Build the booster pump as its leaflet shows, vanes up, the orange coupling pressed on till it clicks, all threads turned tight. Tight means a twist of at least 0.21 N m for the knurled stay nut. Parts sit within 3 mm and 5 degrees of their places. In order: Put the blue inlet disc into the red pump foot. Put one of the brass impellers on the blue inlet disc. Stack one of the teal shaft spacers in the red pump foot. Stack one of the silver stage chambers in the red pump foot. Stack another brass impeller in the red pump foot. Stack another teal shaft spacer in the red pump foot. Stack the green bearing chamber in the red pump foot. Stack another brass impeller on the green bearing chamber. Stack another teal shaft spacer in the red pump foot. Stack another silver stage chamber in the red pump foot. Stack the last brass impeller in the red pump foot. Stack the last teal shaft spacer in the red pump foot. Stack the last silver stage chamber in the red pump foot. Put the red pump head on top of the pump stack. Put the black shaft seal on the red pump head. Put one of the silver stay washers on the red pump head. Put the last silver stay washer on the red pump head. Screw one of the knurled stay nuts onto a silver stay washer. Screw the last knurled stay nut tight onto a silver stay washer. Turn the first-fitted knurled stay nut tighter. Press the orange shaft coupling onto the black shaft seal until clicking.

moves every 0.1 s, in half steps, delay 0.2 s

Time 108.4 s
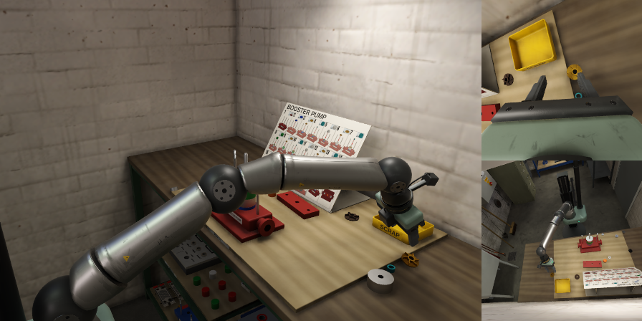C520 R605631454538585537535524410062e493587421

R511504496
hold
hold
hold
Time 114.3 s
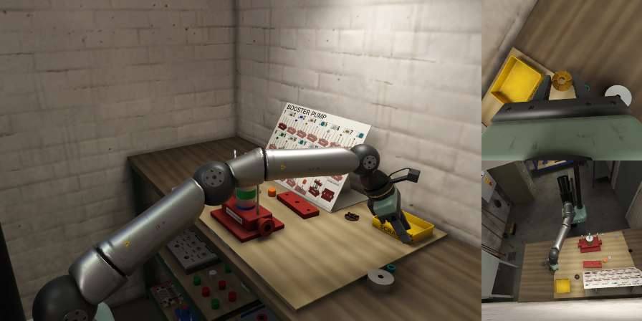C520 R600627457555583493471512405042e479582445

R444440527495468493500
R440438528495468493500e431436493
R443440529495468493500
R443442531495468493500
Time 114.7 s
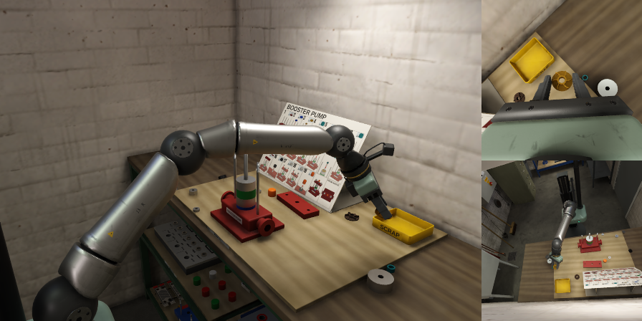C520 R587613463560580504496508400042e463566444

R442440527497470493500
R441440532497468493500
R435440533498468492500
R428442536498470492500
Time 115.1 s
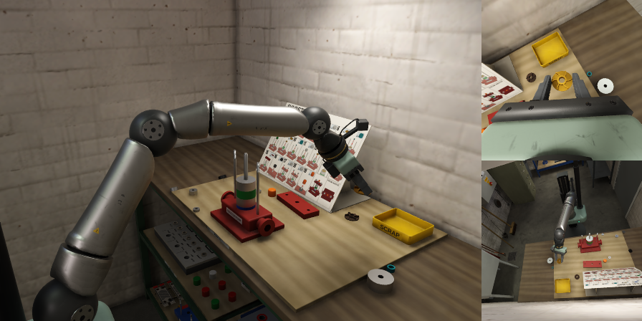C520 R574600470562576516521504402042e450554438

R420444538498472492500
R414452541499474494500
R408460542501478494500
R405468545501482496500
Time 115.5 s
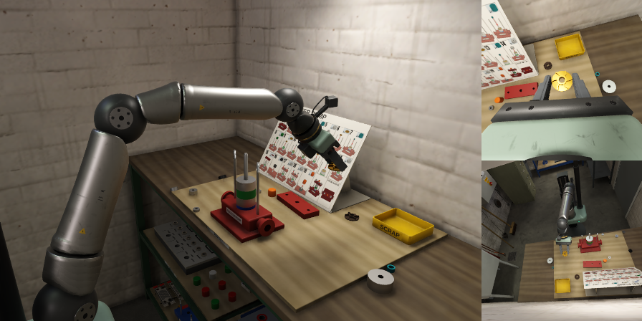C520 R557587479562573530542501409042e436545428

R404476543500488498500
R404484543500492498500
R402490543
R402494543500498500500
